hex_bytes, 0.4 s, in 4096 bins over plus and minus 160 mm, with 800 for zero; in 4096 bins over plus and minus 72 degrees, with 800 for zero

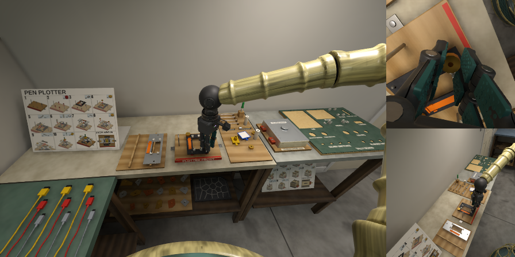R 64 471 471, 0 100 0, -67 0 -74, 20. Base. Head -3 39. Camera 549, 0 63 78, 100 0 0

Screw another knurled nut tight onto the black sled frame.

7EF8158207FD7FE7DCFFF800800800800800
